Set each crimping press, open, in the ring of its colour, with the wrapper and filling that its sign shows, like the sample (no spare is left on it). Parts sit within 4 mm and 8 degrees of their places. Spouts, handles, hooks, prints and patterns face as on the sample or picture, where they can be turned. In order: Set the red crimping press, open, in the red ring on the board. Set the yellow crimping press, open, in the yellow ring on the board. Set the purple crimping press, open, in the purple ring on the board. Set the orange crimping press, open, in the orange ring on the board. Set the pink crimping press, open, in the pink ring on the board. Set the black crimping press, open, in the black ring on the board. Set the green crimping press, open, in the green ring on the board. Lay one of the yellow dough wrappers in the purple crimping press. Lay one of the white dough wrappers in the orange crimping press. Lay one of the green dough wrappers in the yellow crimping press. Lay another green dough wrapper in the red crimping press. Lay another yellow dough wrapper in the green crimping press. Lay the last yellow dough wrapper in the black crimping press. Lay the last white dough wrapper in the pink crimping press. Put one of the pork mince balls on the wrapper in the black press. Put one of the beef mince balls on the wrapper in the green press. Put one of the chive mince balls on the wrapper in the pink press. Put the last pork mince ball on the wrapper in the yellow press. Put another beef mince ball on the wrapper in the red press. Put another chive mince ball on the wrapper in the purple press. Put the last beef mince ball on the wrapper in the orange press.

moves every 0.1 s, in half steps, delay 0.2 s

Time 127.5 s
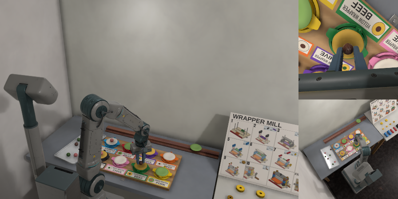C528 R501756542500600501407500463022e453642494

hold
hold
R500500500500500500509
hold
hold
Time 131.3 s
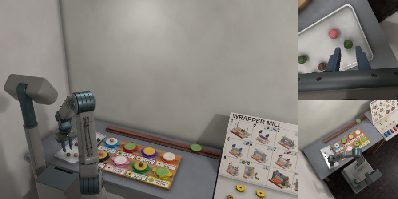C528 R391758563499600500425500434031e436645509

R502534500
R500524500
R500510500
hold
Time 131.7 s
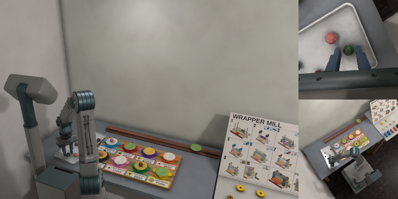C528 R391765563500600500425500434031e435647514

hold
R500500500500500500490
hold
hold
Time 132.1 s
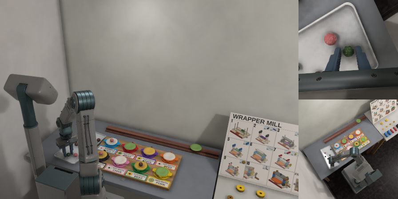C528 R391766563499600500425500434031e435647515

hold
hold
hold
hold
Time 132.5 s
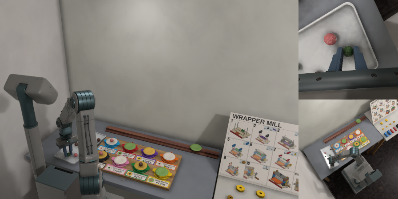C528 R391766563499600500425500434022e434647515

R500482500
R504460499
R523438494
R547428492
R577442487
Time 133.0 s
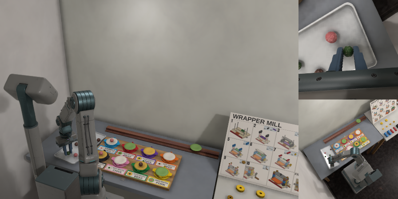C528 R391762563499600500425500434021e435646512

R597468484
R607488483
R609496482
R609498482
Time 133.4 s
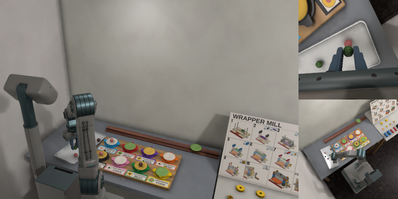C528 R406751561499600500425500434021e440642496

R611500482
R611500482
R609500482
R609500482
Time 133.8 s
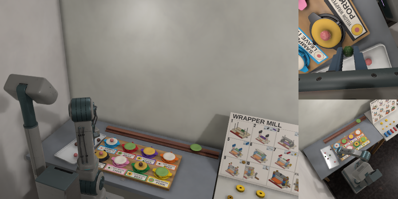C528 R429750557499600500425499434021e441641485

R611502484
R611506484
R605512485
R579526487
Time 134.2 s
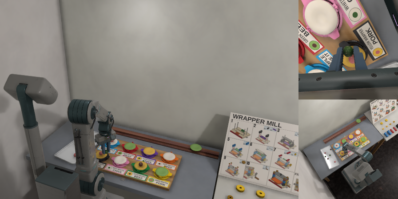C528 R450750554499600501425500434021e442641482

R549538492
R522536498
R506526501
R500512500
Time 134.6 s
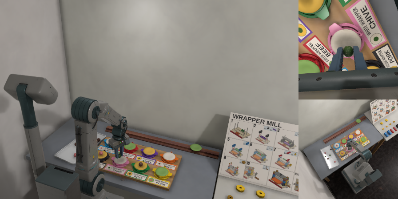C528 R470755551499600500425500434021e446641487

hold
hold
R500500500500500500509
hold
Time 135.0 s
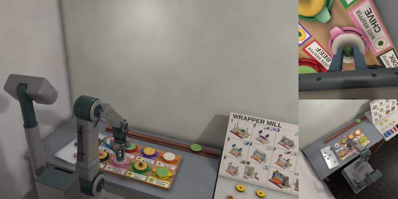C528 R471759551500600500425500434021e447641490

hold
hold
R498490500
R498474500
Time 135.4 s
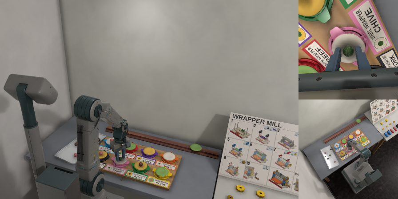C528 R471759551500600500425500434030e447641490

R478464504
R443462511500502500500
R413470516500506500500
R400484518500510500500
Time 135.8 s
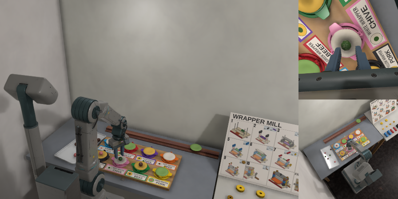C528 R468753552500600500425500434030e445641486

R396496519500514500500
R394500519500514500500
R392500520500514500500
R394500519500514502500
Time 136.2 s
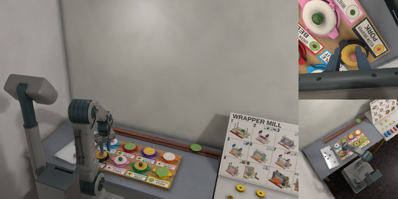C528 R449750555500600500421500439030e442641483

R394502521500514502500
R394500521500512502500
R396504519500512502500
R400512518500512502500
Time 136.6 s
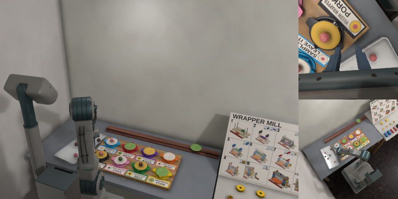C528 R423750559500600500414500449030e441641488

R417522515500508502500
R447528511500504502500
R476524504
hold
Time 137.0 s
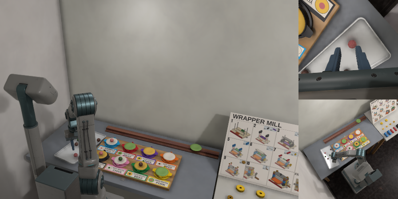C528 R405753562500600500411500455030e439643499

hold
hold
R500500500
R500502500
